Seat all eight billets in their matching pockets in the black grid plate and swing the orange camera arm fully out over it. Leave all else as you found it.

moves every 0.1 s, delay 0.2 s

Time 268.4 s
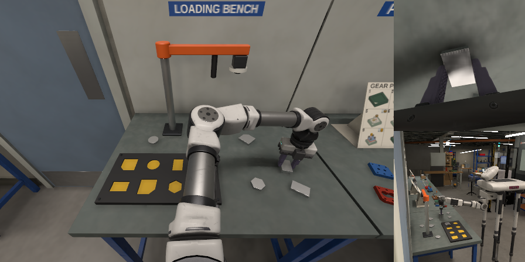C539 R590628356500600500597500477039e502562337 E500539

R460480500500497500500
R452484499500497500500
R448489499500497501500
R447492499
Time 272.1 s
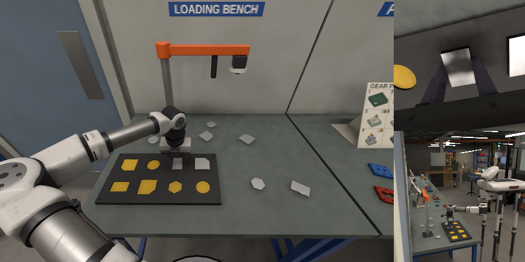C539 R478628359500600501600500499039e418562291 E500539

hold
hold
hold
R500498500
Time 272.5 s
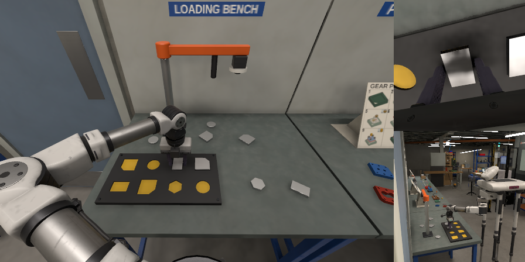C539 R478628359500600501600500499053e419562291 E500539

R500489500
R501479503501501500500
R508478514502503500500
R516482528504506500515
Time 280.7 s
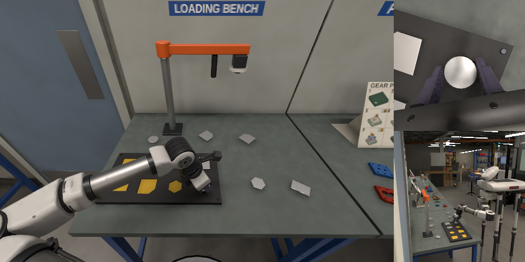C539 R505626334532592521549502413050e410577273 E500539

R501485500499500503500
R497481498
R493484496
R494491497
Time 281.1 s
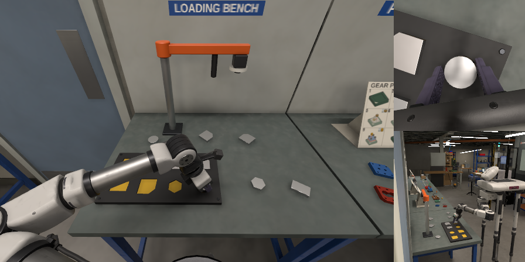C539 R505624334530593520549502413050e410574275 E500539

hold
R500500500
hold
R500501500499500500500
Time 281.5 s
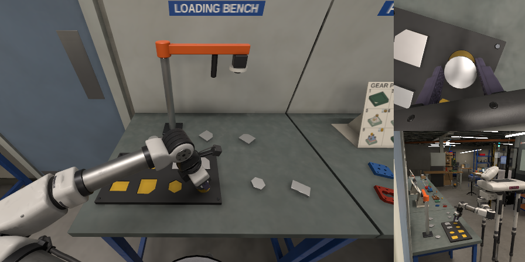C539 R503619333530593520549503413050e410572272 E500539

R504509501496500499500
R508517503494500498500
R507516503495500498500
R502510501
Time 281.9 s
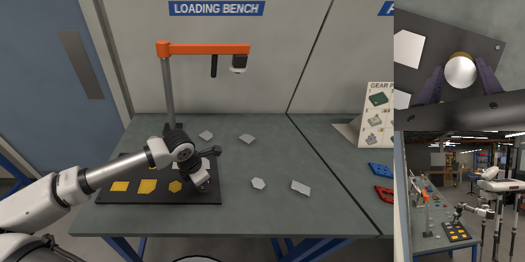C539 R504622334531594517549499413050e410573274 E500539

R499505502
R498503503
hold
R499500501501500500500
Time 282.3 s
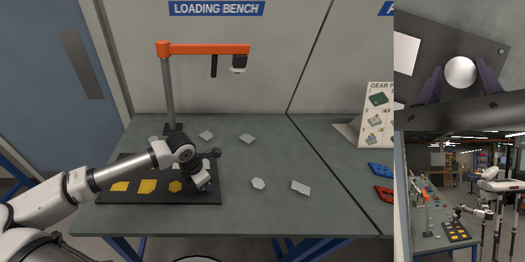C539 R505626335532594514549496413050e411575277 E500539

R500502501504500502500
R500503500507500504500
hold
hold
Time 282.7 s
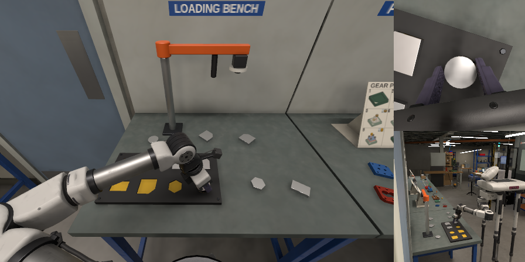C539 R505626335531594517549499413050e411575276 E500539

hold
R500502500
R499503500
hold
hold
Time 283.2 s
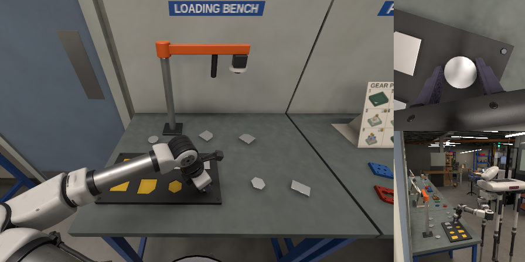C539 R505626334529594519549502413050e411574276 E500539

R499504500500500501514
hold
hold
hold
R500503499
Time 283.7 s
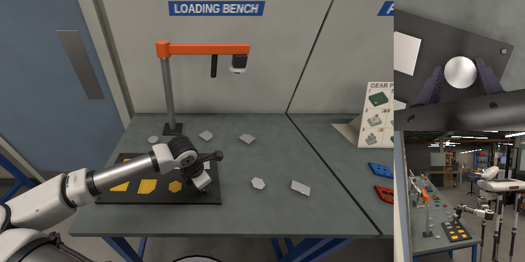C539 R505627335530594519549502413050e410574276 E500539

hold
R501497497
R501486497
R508478500500500501500
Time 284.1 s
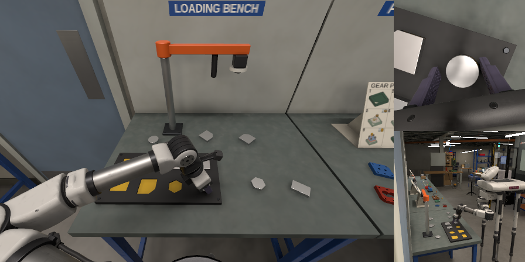C539 R504627335529594520550503413062e410574276 E500539

R520480502498498503500
R533486503496497505500
R541490503495496507500
R546492503495495508500
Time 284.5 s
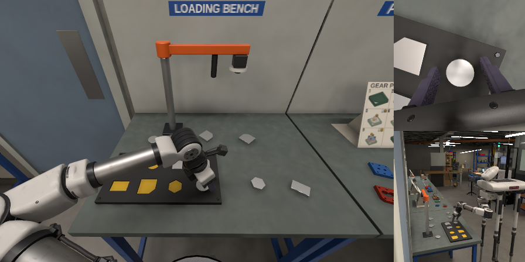C539 R508620335527594519550503413064e413569281 E500539

R547496503495495508500e549476560
R548499503495495507500
R547502503494495507500
R547504503494495507500
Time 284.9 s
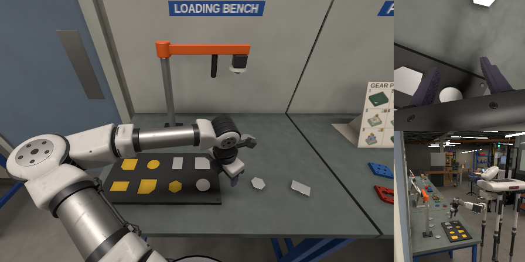C539 R526617335516598512555502417064e429557305 E500539

R547506503494496507500
R542507502495496506500
R533506502496497505500
R521504501498498503500
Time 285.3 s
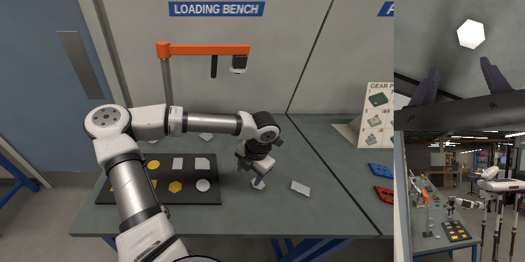C539 R546619336505600504561500421064e453553323 E500539

hold
R502500500
R500500500500500499500
hold
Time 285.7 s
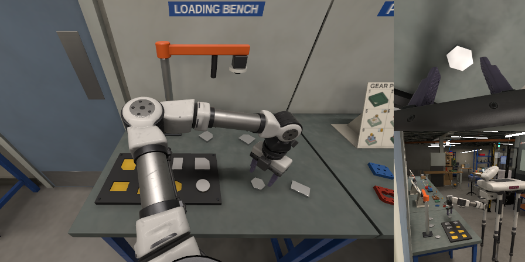C539 R555621337499600500563501422064e466552329 E500539

R500506500500501500500
R499517499500503500500
R499525498500503500500
R499525498
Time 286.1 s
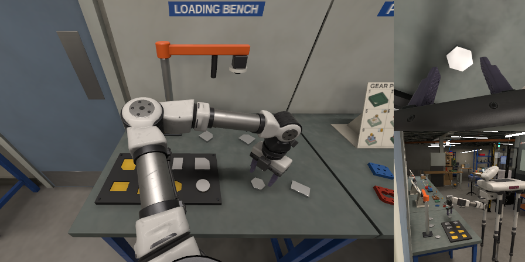C539 R556621337500600500563500422064e466553329 E500539

R500517499500501500500
R500508500
hold
hold
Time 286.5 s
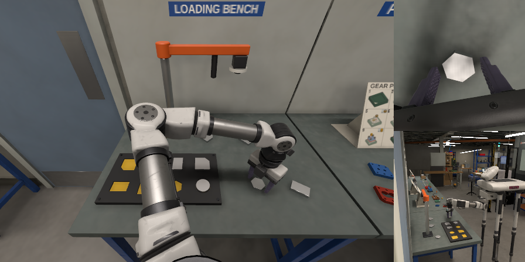C539 R555631336500600500561500420064e466557330 E500539

R500499500500500500472
hold
R500500500
hold
